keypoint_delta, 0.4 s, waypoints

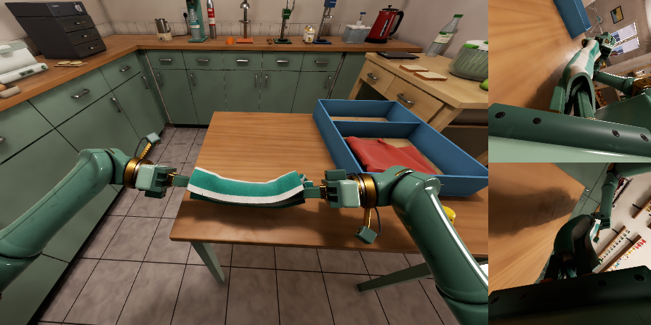R 105 314 211, -94 29 17, -33 -71 -63, 16. L -99 312 232, 96 28 -1, 20 -72 -67, 14. Base. Head 3 46. Camera 396, 0 72 70, 100 0 0

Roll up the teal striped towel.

R498510503507516495507524507 L503510502495524506493517496 B500500500
